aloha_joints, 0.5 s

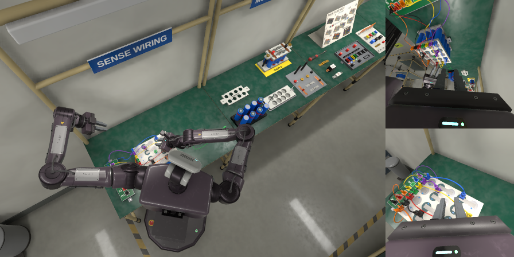R joints 94 15 -106 117 -34 -19 -76, 354 178 233, 16 67 -73, 98 -22 1, 21. L joints 41 119 -46 100 -70 61 21, 336 467 368, 23 -63 -75, 94 34 0, 18. Torso joints 752. Base. Camera -138 -26 1560, 43 1 -91, 16 -99 7
[0.720, 2.070, -0.808, 1.744, -1.219, 1.063, 0.367, 0.17, 1.634, 0.264, -1.845, 2.034, -0.585, -0.329, -1.320, 0.19, 0.752, 0.000, 0.000, 0.000]

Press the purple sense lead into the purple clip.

[0.720, 2.069, -0.807, 1.745, -1.219, 1.062, 0.369, 0.17, 1.637, 0.178, -1.788, 2.141, -1.035, -0.747, -0.544, 0.19, 0.752, 0.000, 0.000, 0.000]
